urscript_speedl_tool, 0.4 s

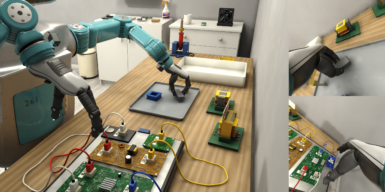R -144 281 474, 0 100 0, 87 0 -49, 96, tips 15 -12 123, 21 106 124, 4 106 125. L 151 483 1053, 0 100 0, -98 0 -18, 23, tips 15 -27 124, 21 -65 125, 4 -66 125. Base. Camera 516, 0 43 90, 100 0 0

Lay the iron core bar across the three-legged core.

speedl(in_tool([0.000, 0.000, 0.000, 0.00, 0.00, 0.00]), a=5) # right
rq_move(0) # right
set_thumb([0.000, 0.000, 0.000]) # right
set_index([0.000, 0.000, 0.000]) # right
set_middle([0.000, 0.000, 0.000]) # right
speedl(in_tool([0.015, -0.019, -0.164, -0.01, 0.02, 0.08]), a=5) # left
rq_move(233) # left
set_thumb([0.000, 0.000, 0.000]) # left
set_index([0.000, 0.000, 0.000]) # left
set_middle([0.000, 0.000, 0.000]) # left
set_base([0.000, 0.000, 0.000])
